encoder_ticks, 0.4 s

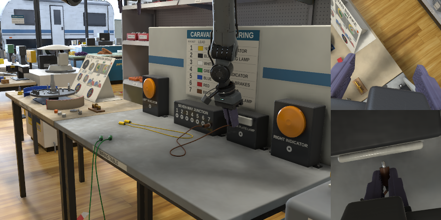R joints 34 80 -102 89 -6 -17 120, 272 -584 899, 29 -15 -95, -47 -88 0, 13. L joints 65 -3 -24 52 5 -92 27, 777 151 1337, 46 22 -86, 28 -96 -10, 94. Torso joints 669. Base. Camera -988 -899 1229, 88 41 -22, 43 -90 1
2438,2957,882,3057,1984,1854,3413,13,2791,2016,1777,2637,2105,1002,2356,94,669,0,0,2048

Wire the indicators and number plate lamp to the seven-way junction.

2421,2872,862,2941,2016,1885,3431,0,2792,2016,1777,2636,2105,1002,2356,94,669,0,0,2048
